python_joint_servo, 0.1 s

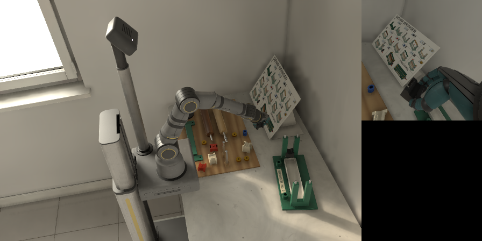R joints -1 20 6 107 44 24 -42, 528 135 957, -8 25 -97, 96 29 0, 31, tips 13 15 105, 17 59 105, 3 59 105. Torso joints 540. Base. Camera 102 -1190 2283, 2 74 -67, 98 -14 -12
arm.servo_j([-0.019, 0.345, 0.112, 1.875, 0.764, 0.414, -0.725])
arm.gripper.move(0.031)
arm.move_thumb(0.013, 0.015, 0.105)
arm.move_index(0.017, 0.059, 0.105)
arm.move_middle(0.003, 0.059, 0.105)
torso.move(0.540)
base.move(0.000, 0.000, 0.000)

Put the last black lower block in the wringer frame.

arm.servo_j([-0.145, 0.290, -0.111, 1.837, 0.552, 0.399, -0.297])
arm.gripper.move(0.016)
arm.move_thumb(0.016, 0.043, 0.096)
arm.move_index(0.017, 0.041, 0.099)
arm.move_middle(0.003, 0.049, 0.102)
